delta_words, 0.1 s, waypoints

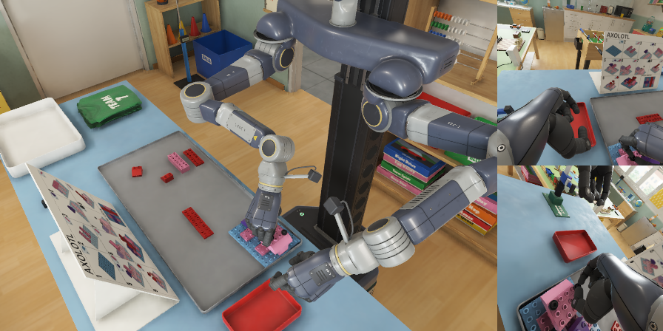R 22 792 600, 0 100 0, -34 1 -94, 0, tips 18 35 106, 19 54 108, 7 44 65, -10 42 57, -22 42 52. L 46 699 449, -40 73 56, 74 -10 66, 15, tips 17 -26 107, 17 -67 108, 6 -44 74, -10 -40 66, -22 -39 59. Base. Camera 1649, -3 67 74, 100 4 0

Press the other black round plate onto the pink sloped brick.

R down 2 tipaway 0t500504498i501497498m500500500r500500501l501500500 L right 0 tipaway 0 open 1t500501500i500500500m500500499r500500500l500500500 B500500500
